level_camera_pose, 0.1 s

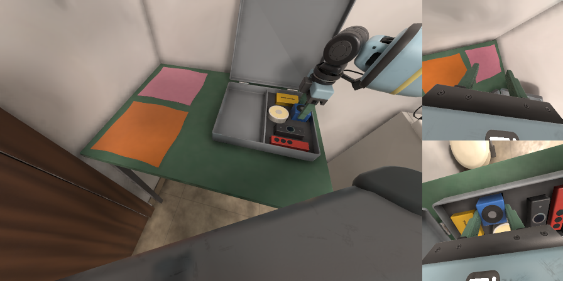R 324 365 395, 0 100 1, -25 1 -97, 51. L -245 18 465, -7 78 62, 67 -42 61, 59. Base. Camera 415, 0 81 58, 100 0 0
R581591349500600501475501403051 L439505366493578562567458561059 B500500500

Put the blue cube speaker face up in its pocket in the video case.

R581592349500600502475501403045
